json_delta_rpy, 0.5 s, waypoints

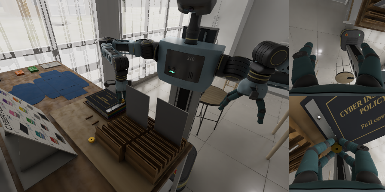R 314 -248 84, -1 0 -100, -62 -78 0, 10, tips 19 -13 131, 19 13 130, -19 13 131, -19 -13 131. L 273 298 234, 0 0 -100, 0 -100 0, 112, tips 19 66 131, 19 -66 131, -19 -66 131, -19 66 131. Base. Camera 854 209 576, -72 -42 -55, -53 85 5

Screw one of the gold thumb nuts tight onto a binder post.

{"right": {"position": {"x": 0.0, "y": -0.9, "z": 0.3}, "rotation": {"roll": 0.2, "pitch": -0.2, "yaw": 65.5}, "grip": 0.08, "thumb": {"thumb_x": 0.0, "thumb_y": 0.5, "thumb_z": 0.2}, "index": {"index_x": 0.0, "index_y": 0.1, "index_z": 0.0}, "middle": {"middle_x": 0.0, "middle_y": 0.1, "middle_z": 0.0}, "ring": {"ring_x": 0.0, "ring_y": -0.1, "ring_z": -0.1}}, "left": {"position": {"x": 0.1, "y": 0.1, "z": -0.1}}, "base": {"forward": 0.1, "left": 0.1, "turn_left": 0.0}}
